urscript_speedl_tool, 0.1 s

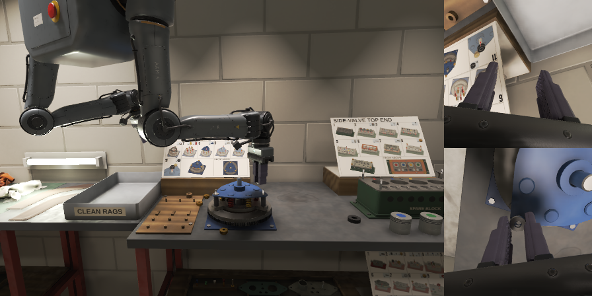R 130 267 833, 0 100 0, -44 0 90, 21. L -355 160 1142, 22 95 24, -75 0 66, 52. Base. Camera 419, 0 18 98, 100 2 0

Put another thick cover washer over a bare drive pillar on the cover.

speedl(in_tool([-0.028, 0.002, 0.069, 0.01, 0.00, 0.10]), a=5) # right
rq_move(254) # right
speedl(in_tool([0.000, 0.000, 0.000, 0.00, 0.00, 0.00]), a=5) # left
rq_move(113) # left
set_base([0.000, 0.000, 0.00])
